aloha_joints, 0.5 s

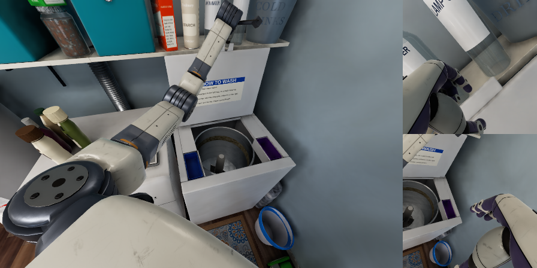R joints 164 10 -93 85 126 -97 76, 308 51 1662, 0 0 -100, 100 0 0, 96, tips 15 -12 123, 21 106 124, 4 106 125, -13 107 122, -28 104 102. L joints 78 15 -18 57 -7 -70 28, 827 353 1473, 47 24 -85, -75 -39 -53, 30, tips 15 -16 124, 15 -78 125, 6 -43 74, -10 -40 66, -21 -39 60. Torso joints 935. Base. Head 33 47. Camera 117 43 1646, 57 37 -73, 54 -84 0
[1.366, 0.262, -0.318, 0.987, -0.119, -1.222, 0.487, 0.31, 0.015, -0.016, 0.124, 0.015, -0.078, 0.125, 0.006, -0.043, 0.074, -0.010, -0.040, 0.066, -0.021, -0.039, 0.060, 2.870, 0.183, -1.617, 1.486, 2.207, -1.695, 1.329, 1.00, 0.015, -0.012, 0.123, 0.021, 0.106, 0.124, 0.004, 0.106, 0.125, -0.013, 0.107, 0.122, -0.028, 0.104, 0.102, 0.935, 0.000, 0.000, 0.000, 0.570, 0.822]

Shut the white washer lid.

[1.528, 0.218, -0.330, 0.553, -0.138, -0.949, 0.499, 0.31, 0.015, -0.017, 0.124, 0.015, -0.079, 0.125, 0.006, -0.043, 0.074, -0.010, -0.040, 0.066, -0.021, -0.040, 0.059, 2.870, 0.182, -1.617, 1.486, 2.207, -1.695, 1.329, 1.00, 0.015, -0.012, 0.123, 0.021, 0.106, 0.124, 0.004, 0.106, 0.125, -0.013, 0.107, 0.122, -0.028, 0.104, 0.102, 0.935, 0.000, 0.000, 0.000, 0.571, 0.821]
